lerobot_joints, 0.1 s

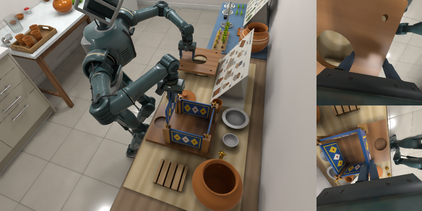R joints 118 69 -100 111 -75 101 -33, 396 -324 254, 0 0 -100, -97 24 0, 6. L joints 82 47 -90 103 -96 85 -48, 456 206 78, 0 0 -100, -97 24 0, 74. Torso joints 388. Base. Camera 468 -919 955, -14 62 -78, 99 11 -9
{"right_j1.pos": 117.6, "right_j2.pos": 68.5, "right_j3.pos": -100.1, "right_j4.pos": 111.1, "right_j5.pos": -75.0, "right_j6.pos": 101.0, "right_j7.pos": -33.1, "right_grip.pos": 5, "left_j1.pos": 82.2, "left_j2.pos": 47.3, "left_j3.pos": -90.1, "left_j4.pos": 103.1, "left_j5.pos": -96.4, "left_j6.pos": 85.4, "left_j7.pos": -47.9, "left_grip.pos": 67, "t1.pos": 387.6, "forward.pos": 0.0, "left.pos": 0.0, "turn_left.pos": 0.0}

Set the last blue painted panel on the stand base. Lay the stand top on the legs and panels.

{"right_j1.pos": 116.1, "right_j2.pos": 69.4, "right_j3.pos": -101.9, "right_j4.pos": 112.6, "right_j5.pos": -76.9, "right_j6.pos": 98.1, "right_j7.pos": -33.0, "right_grip.pos": 0, "left_j1.pos": 82.4, "left_j2.pos": 47.9, "left_j3.pos": -89.9, "left_j4.pos": 104.1, "left_j5.pos": -96.9, "left_j6.pos": 85.0, "left_j7.pos": -47.4, "left_grip.pos": 58, "t1.pos": 387.1, "forward.pos": -0.1, "left.pos": -0.2, "turn_left.pos": 0.0}
